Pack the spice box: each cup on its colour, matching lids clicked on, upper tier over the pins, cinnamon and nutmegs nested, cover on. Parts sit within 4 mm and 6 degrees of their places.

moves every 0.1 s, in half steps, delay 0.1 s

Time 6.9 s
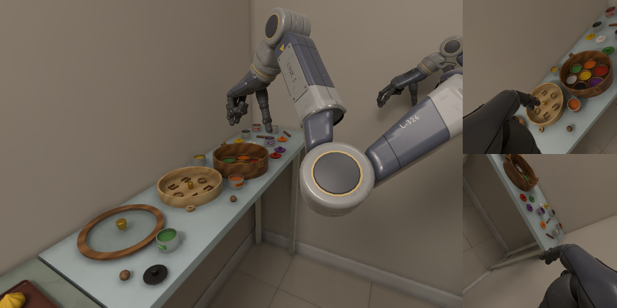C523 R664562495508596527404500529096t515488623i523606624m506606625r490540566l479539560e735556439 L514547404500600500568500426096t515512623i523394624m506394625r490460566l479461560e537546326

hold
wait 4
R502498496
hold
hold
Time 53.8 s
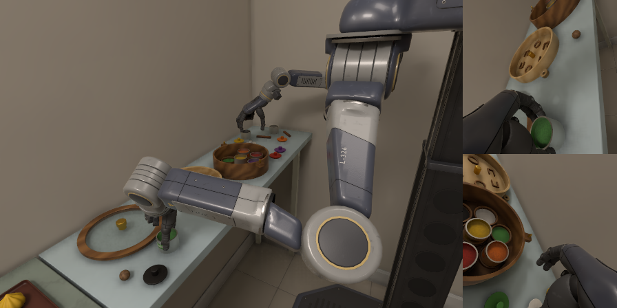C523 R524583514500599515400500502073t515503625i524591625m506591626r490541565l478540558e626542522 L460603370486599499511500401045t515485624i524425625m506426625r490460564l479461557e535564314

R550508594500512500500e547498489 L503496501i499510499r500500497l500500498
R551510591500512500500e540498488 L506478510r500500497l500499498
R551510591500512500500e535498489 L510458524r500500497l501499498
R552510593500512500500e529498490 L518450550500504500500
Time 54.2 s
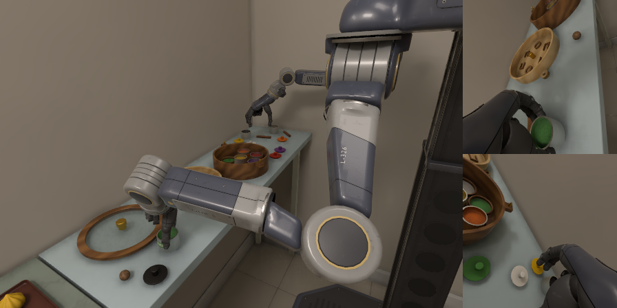C523 R535585534501599514401500511073t515503625i524591625m506591626r490540566l479540559e638542519 L460601371486599499511500401044t515485624i524425625m507426625r490460560l479460555e535563313

R552512593500512500500e521500492 L526452573500508500500r500499498l500499498e465486504
R551512591500512500500e516500495 L531460589500512500500e458486511
R551510591500512500500e510500497 L532470595500516500500e452490521
R550514589500512500500e503500498 L533476596500518500500r499499499l500499499e450492529
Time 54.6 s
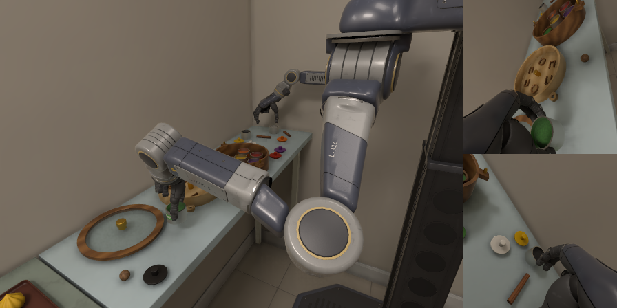C523 R546588555503599514402500520073t515503625i524591625m506591626r490540566l479540559e643541518 L465592386486599499506500400044t515485624i524425626m507426625r490459558l479459552e528560314

R547518584500510500500e497502499 L533480596502520499500e447490536
R537522564e493506500 L533484596502520499500e445490541
R524524541e491508501 L533486596501518502500r500499499e447490547
R512514521 L533488596501518502500e445488553
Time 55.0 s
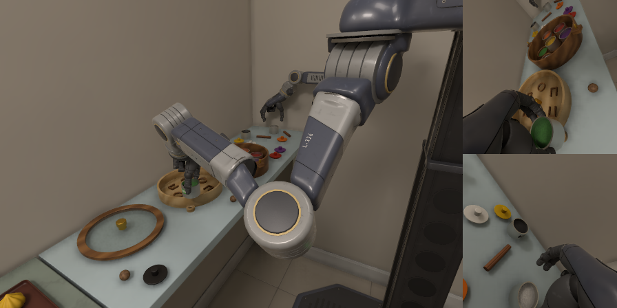C523 R556592572504599513404500527073t515503625i524591625m506591626r490540566l479540559e643542517 L472587407487599501491500400044t515485624i524425626m507426625r490458557l478458551e517558322

L532488595502520499500e446486559
L532490595502520499500e449486567
L533492596501518502500e452486572
R502500496 L533492596501518502500e457484576
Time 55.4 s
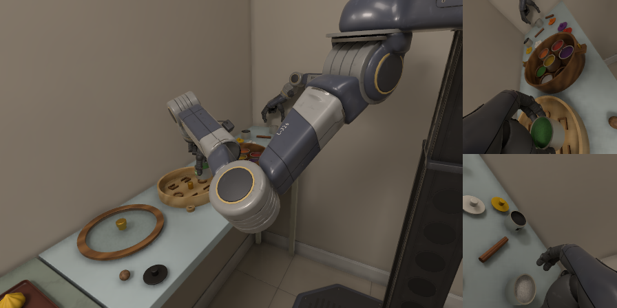C523 R557594575504599513404500526073t515503625i524591625m506591626r490540566l479540559e642543517 L478585429487599503477500403044t515485624i524425626m507426625r490458556l478458551e505555334

L533492596502520499500e461482580
L533492596502520499500e466480585
L533496596501518502500e474482590
L532498595501518502500e482482592
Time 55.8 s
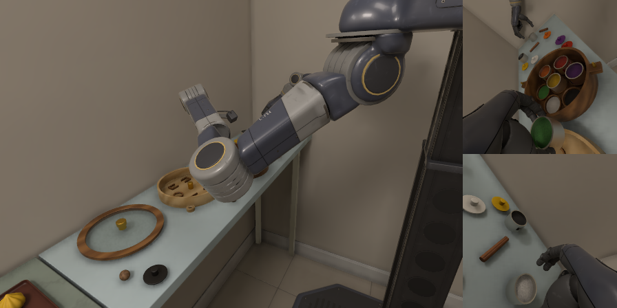C523 R557594575504599513404500527073t515503625i524591625m506591626r490540566l479540559e643543517 L485584451488599505463500407044t515485624i524425626m507426625r490458556l478458551e496551352

L532500595503518501500e488480595
L532506595503518501500e497482594
L533514592500516500500e506486594
L527526579502510499500e513494582
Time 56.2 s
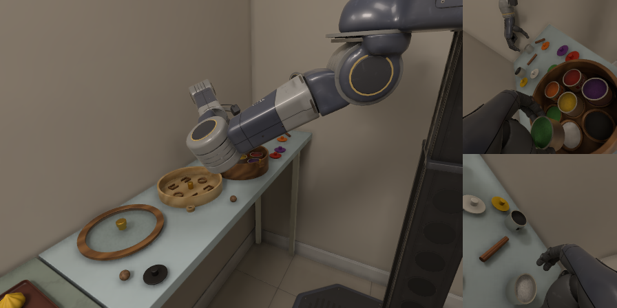C523 R557594575504599513404500527073t515503625i524591625m506591626r490540566l479540559e643543517 L492585472488599507451500413044t515485624i524425626m507426625r490458556l478458551e493546372

L522538561503504501500
L512546532
L504544507
L500526496
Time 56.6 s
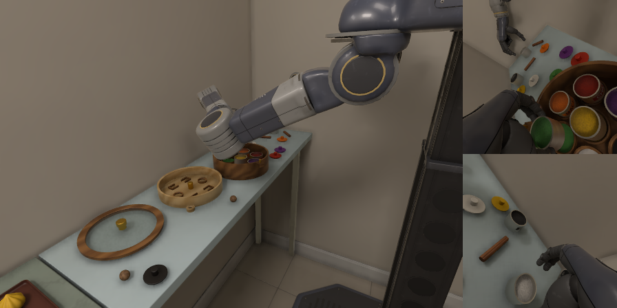C523 R557594575504599513404500527073t515503625i524591625m506591626r490540566l479540559e643543517 L497593487488599507446500416044t515485624i524425626m507426625r490458556l478458551e497547386

hold
hold
hold
L501506497
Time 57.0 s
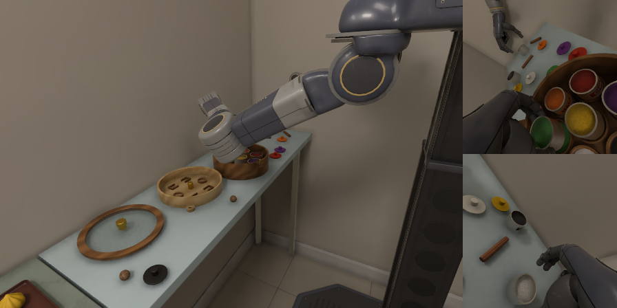C523 R557594575504599513404500526073t515503625i524591625m506591626r490540566l479540559e643543517 L497596487488599508447500415044t515485624i524425626m507426625r490458556l478458551e498549386

L499514498
L499518498
L501516497
L501514497
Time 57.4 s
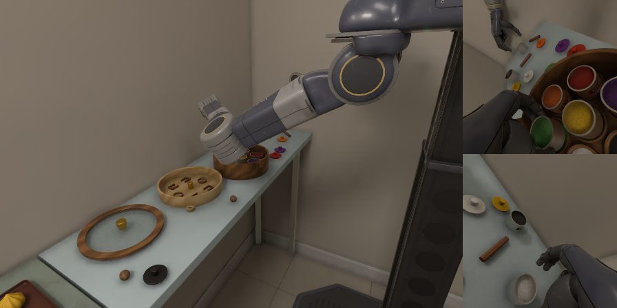C523 R557594575504599513404500527073t515503625i524591625m506591626r490540566l479540559e643543517 L497599487488599508447500415044t515485624i524425626m507426625r490458556l478458551e498550386

L501510497
L501504497
hold
Lt500482497m499509498r500499499
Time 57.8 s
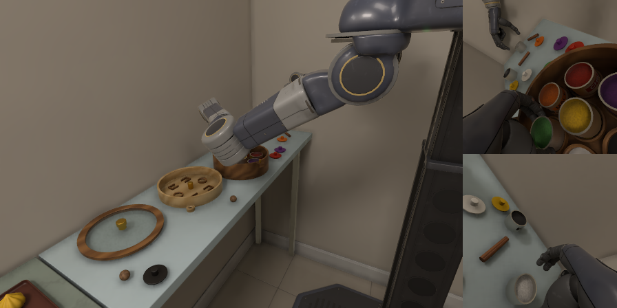C523 R557594575504599513404500526073t515503625i524591625m506591626r490540566l479540559e643543517 L496601487488599508447500415044t515485624i524425626m507426625r490458556l478458551e499551386

hold
R501500497t500503500i500496500m500496500 Lt500486498i499507499m500507499
R499514498t500504500i500495500m500495500 Lt500495500i500503500m501502500r500501500
R498528497m500495500 Lt500501500i500499500m501499500
R500534496t500504500i500495500m500495500 L501498497t501502500i500498500m500498499
R501534497i500495500m500495500 L501498497499500498500t501503500i500497500m500497500
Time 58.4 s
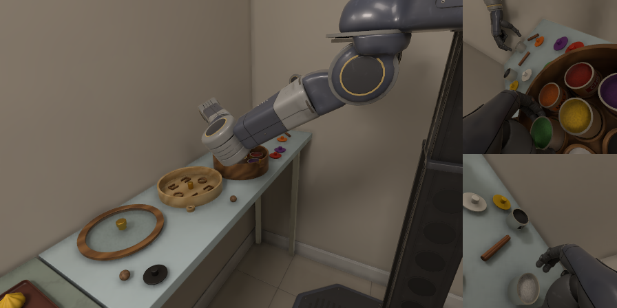C523 R557598575504599513404500526065t515506625i524586625m506586626r490540566l479540559e642544516 L497601487488599508447500415046t515486625i524424626m507425626r490458556l478458551e499551386

R501522497t500504500i500495500m500495500 Lt500504500i500496500m500496500
R501510497t500504500i500495500m500495500 L501494497i500494500m500494500r500502503l501502502
Rt500504500i500495500m500495500 L502474496t500501500r500501506l500501503
Rt500504500i500495500m500495500 L499452491t500499500m500496500r500501505l500502505e486480492
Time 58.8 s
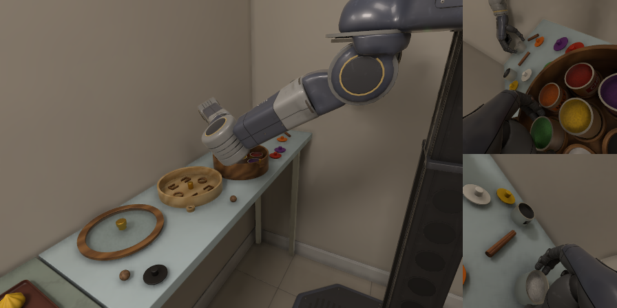C523 R557603575504599513404500526055t515510625i524580625m506580626r490540566l479540559e641547515 L497601487489599507447500415055t515490625i524420626m507421625r490459557l479458552e499551386

Rt500504500i500495500m500495500 L492444466e480480470
Rt500504500i500495500m500495500 L483450436502496499500r500500502e480492442
Rt500499500i500499500m500498500 L475464413502490499500r500500502l500500502e486506420
Rt501507499i499498499m500497499 L471478399499482498500r500500502e495516408
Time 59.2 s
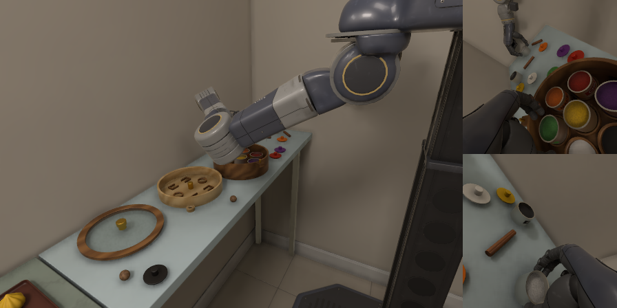C523 R557603575504599513404500526047t515513625i524575626m506575626r490540566l479540559e641547515 L495591480489599508448501415057t515489624i524417626m507417625r490460562l478460556e495548379

Rt501514498i499495499m500495498r500500497l500500498 L473488393498476497500r500500502l500500502e504520403
Rt501519497i499492498m500493497 L473494393500472496500r500500502e514522401
Rm500492498r500500497l501500497 L471498394500470496500r500500502l501500501e524524403
Rt501518497i499490498m500490497r500500497 L471502394500470496500e533524409
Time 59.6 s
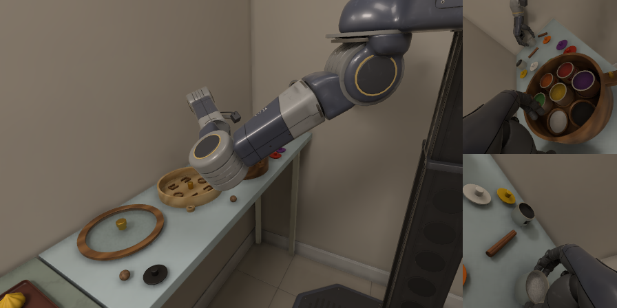C523 R557603575504599513404500526044t515515624i524575625m506574625r490540564l479540558e641547515 L488587458490599506463502407057t515489624i524417626m507417625r490460565l478460559e496552357

Ri499490499l501500498 L471504394500470496500e542522413
R500494496r500500497l500500498 L470504393498470497500e548520419
R495478487 L471506392498470497500e553520425
R488458475502498499500m500491498r499500497l500500498 L471506394500470496500e556518430
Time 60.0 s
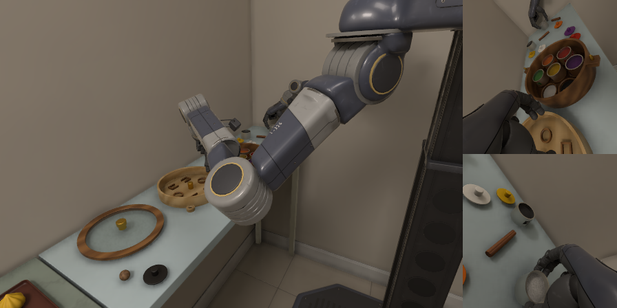C523 R557603575504599513404500526044t515515624i524574625m506574625r491540561l479540555e641547515 L482588435491600504485503401057t515489624i524417626m507417625r490460566l479460559e506557337

R472448452502490499500e506478510 L471506394500470496500e559514438
R461452430500478500500r500501498l500501498e501480509 L470508393498470497500e560512444
R459464426500470500500e493488508 L470506393498470497500e560510451
R463476436500466500500e486494508 L470506393500468496500e556508458
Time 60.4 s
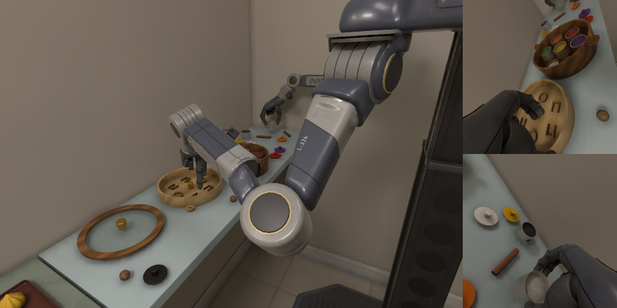C523 R551593565503599514402500518044t515515624i524574626m506574625r490540558l479540553e643543517 L476590412493600503508503400057t515489624i524417626m507417625r490460566l479460559e519561323

R467482443500464500500r499501499l500501499e482498508 L471506394500468496500e556506465
R469484444500462500500e479498508 L472506396500470496500e552504470
R469488444498462501500e477498509 L471506394498470497500e546500476
R468488445498464501500t500518497r500501499e474498511 L471506394498470497500e541498479
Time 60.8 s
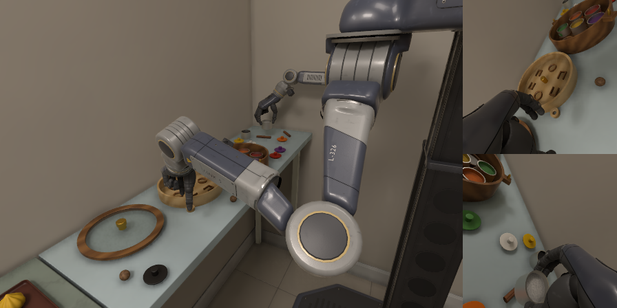C523 R544589554500599515400500495044t515515624i524574626m506574625r490541557l478541552e640542518 L470591392496600502529503404057t515489624i524417626m507417625r490460566l479460559e533563315

R468490445500464500500e471498510 L471506394500470496500e536496482
R468490445500464500500e468498509 L471508394500472496500e529496483
R469492444500464500500e467498510 L471510394499476498500e523494484
R469492444500464500500e464498510 L474514400499482498500e515492486
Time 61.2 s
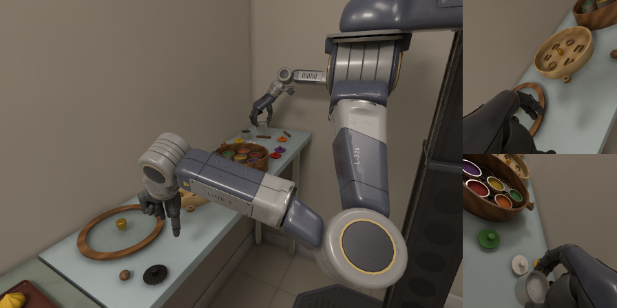C523 R536587541495599514406500465044t514515624i524574626m506574625r490542556l478542551e634542520 L463593366499600501552501415057t515489624i524417626m507417625r490460566l479460559e541563310

R469492444500464500500e461498509 L480520422499490498500
R468494445498464501500e457496509 L486522448
R469494446498464501500 L494514474
R469494446500464500500
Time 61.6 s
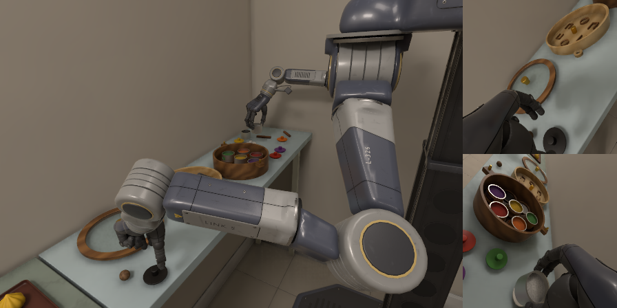C523 R528586528492599512420500440044t514515624i524574626m506574626r490542556l478542551e626541522 L458597349500600500559500419057t515489624i524417626m507417625r490460566l479460559e544562308

R470494445500464500500
R470494445500464500500
R470494445500464500500e444490503
R468494445500464500500t502518497r500501500e443488501
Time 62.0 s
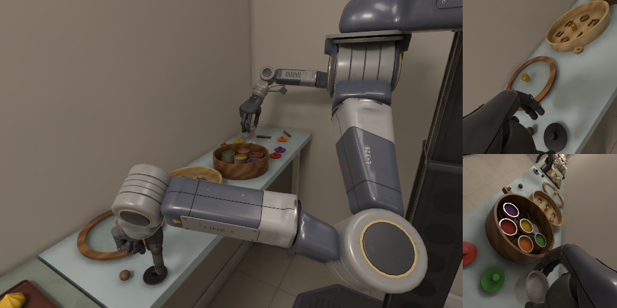C523 R521585516489599509439500421044t514515624i524574626m506574625r490542556l478542551e615541523 L457598348500600500559500419057t515489624i524417626m507417625r490460566l479460559e544562308

R468496445500464500500e438490497
R468496445500464500500e436492493
R470496445500464500500e437490491
R470498445498464501500e435490487
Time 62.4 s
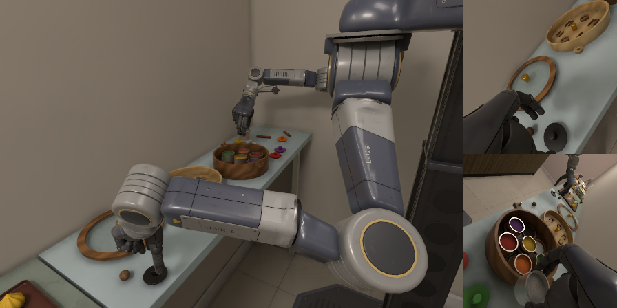C523 R514584504487599506463501407044t515515624i524574626m506574625r490543556l478542551e602539523 L457598348500600500559500419057t515489624i524417626m507417625r490460566l479460559e544562308

R468498445498464501500
R468498445500464500500
R469500446500464500500
R469502444500464500500
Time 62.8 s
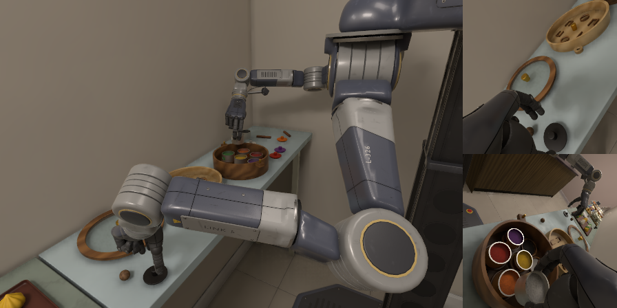C523 R506584492486599501490500401044t515515624i524574626m506574625r490543556l478542551e588537519 L457598348500600500559500419057t515489624i524417626m507417625r490460566l479460559e544562309

R466506439501464502500
R462512434501466502500e423486455
R462526434500474500500
R466538441500484500500
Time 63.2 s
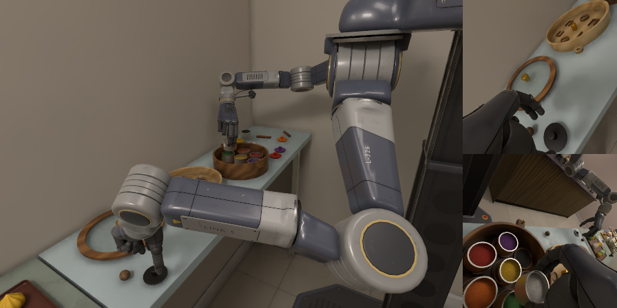C523 R499585481486599498514500401044t515515624i524574626m506574625r490543556l478542551e572535511 L457598348500600500559500419057t515489624i524417626m507417625r490460566l479460559e544562309

R482548464500492500500
R497546490
R504528502501500502500
R504508502
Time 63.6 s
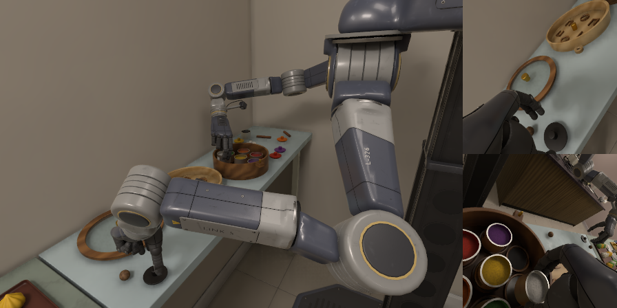C523 R493595470487599497525500403044t515515624i524574626m506574625r490543556l478542551e564538503 L457598347500600500559500419057t515489624i524417626m507417625r490460566l479460559e544562308

hold
hold
hold
hold
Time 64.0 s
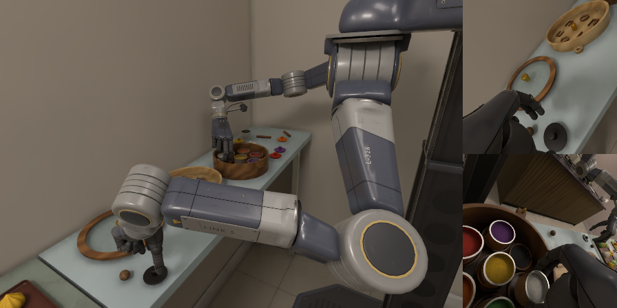C523 R493597470486599497525501403044t515515624i524574626m506574625r490543556l478542551e565538502 L457598347500600500559500419057t515489624i524417626m507417625r490460566l479460559e544562308

R505498501 L504498502
hold
L504498502
R503498501
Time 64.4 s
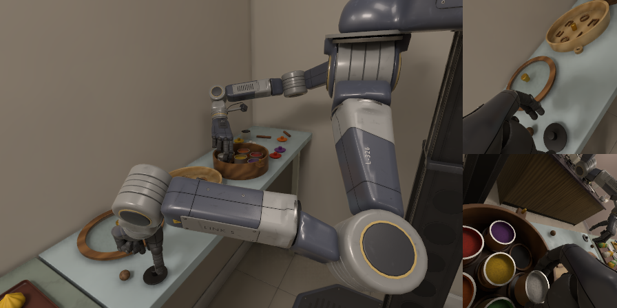C523 R493597471486599497525501403044t515515624i524574626m506574625r490543556l478542551e565538503 L457598348500600500559500419057t515489624i524417626m507417625r490460566l479460559e544562309

hold
hold
R503504501 Lt500492500i500508500m500509500
R503512501501500497500 Lt500488500i500512500m500512500
R502516499 Li500511500m500511500
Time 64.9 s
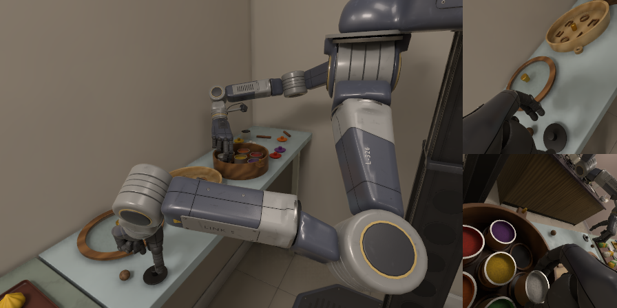C523 R493597471487599497525500403044t515515624i524574626m506574625r490543556l478542551e565538503 L458598348500600500559500419049t515485625i524421626m507422625r490460566l479460559e544562309

R502514499 Lt500495499i500502499m500502499
R503512501 Lt500499500i500502500m500502500
R504510500 Lt500498499i500503499m500503499
Lt500492499i499507499m500506499r500500498l500500498
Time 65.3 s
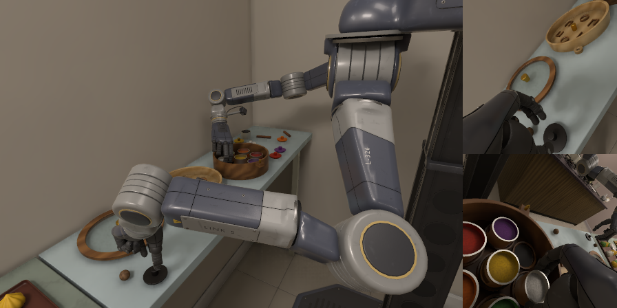C523 R493600470488599497525500403044t516515624i524574626m506574625r490543556l478542551e564540501 L458598348500600500559500419034t515478624i524428625m507429625r490460566l479460559e544562309

Lt500498500i500501500m500501500r499500500l500501501
Lt500494499i500502500m500502500r500500499l500500499
R503500501 Lt499504501i500497501m500497501r500500501l500500501
Rt501514498i500493499m499493498
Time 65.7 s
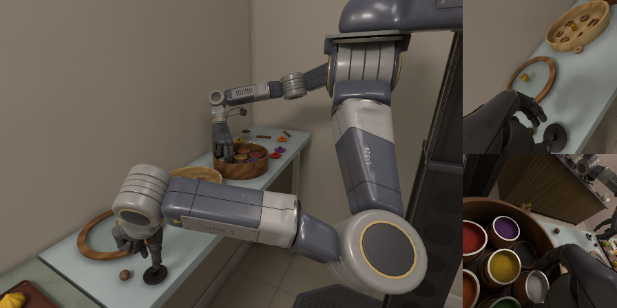C523 R493601470488599497525500403044t515515624i524574626m506574625r490543556l478542551e564540501 L457598348500600500559500419025t516472623i524432625m507432625r490460565l479461558e544562309

Rt500505500i500498500m500498500
R503498501t500499500i500501500m500501500
Rt500498500i500502500m500502500
Rt500497500i500503500m500503500
R503498501t500496500i500504500m500504500
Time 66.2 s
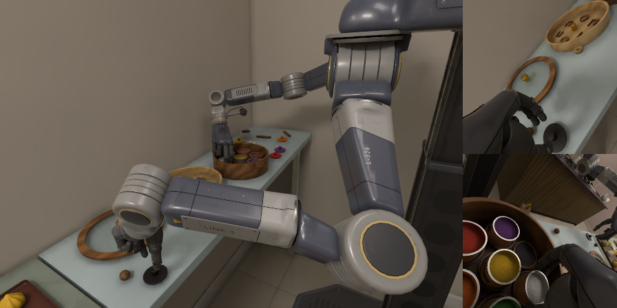C523 R493601470488599497525500403048t515512624i524576626m506576626r490543556l478542551e564540501 L457598348500600500559500419032t515477625i523430626m507430625r490460566l479461559e544562309

R503494501t500496500i500507500m500507500r500498503l500499501
R503474501t500499500r500497504l501498505e500484507
R505454504t500501500r500498506l500499504e501476513
R507450517l500499502e506478515
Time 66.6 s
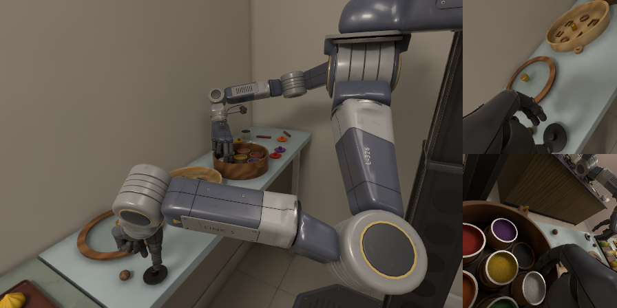C523 R493598471488599498525501403058t515509624i524583626m506582626r490540560l479540554e564539502 L458598348500600500559500419032t515477625i523430626m507430625r490460566l479461559e544562309

R513458534500504500500l500500502e514482520
R520470558499514498500r500500502e529488530
R524482574497524499500r500500502e540496537
R523490572497532499500r500500502l500500502
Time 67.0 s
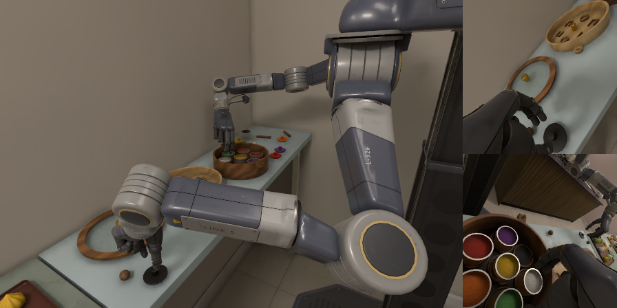C523 R496590480488599498518500402058t515510624i524583626m506583626r490540563l478540557e568535507 L457598348500600500559500419032t515477625i523430626m507430625r490460566l479461559e544562309

R519494561498536497500r500500502
R517498553498536497500
R516500551499536498500l501500501
R517500553499536498500
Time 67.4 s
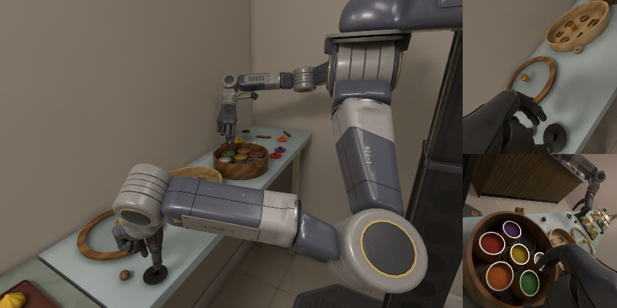C523 R499589493490599499491498400058t515510624i524583626m506583626r490540566l478540559e578536514 L458598348500600500559500419032t515477625i523430626m507430625r490460566l479461559e544562309

R518498554497536499500e543502521
R519500552497536499500
R519500552499536498500
R517500553498536497500
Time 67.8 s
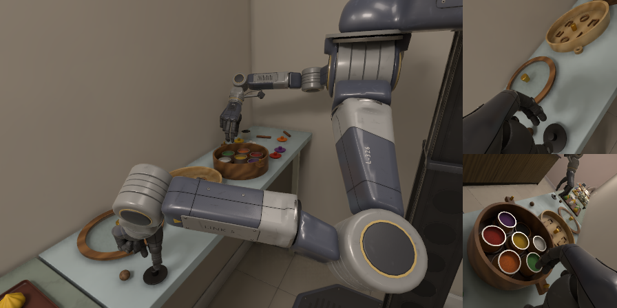C523 R503589505491600501464497407058t515510624i524583626m506583626r490540566l479540559e588537519 L458598348500600500559500419032t515477625i523430626m507430625r490460566l479461559e544562309

R516500551498536497500
R517500553499534498500
R517500553499534498500e534498510
R517500553499536498500
